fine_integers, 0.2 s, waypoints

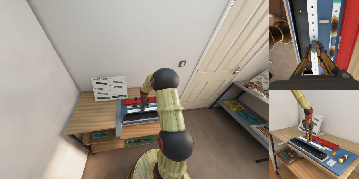R 557 -143 95, 1 -1 -100, 97 -25 1, 17. Camera 56 158 901, 68 -28 -67, -38 -93 0
55729,-14295,9476,24734,19228,37,1683

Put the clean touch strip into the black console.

52177,-13376,8651,24784,19263,-43,4
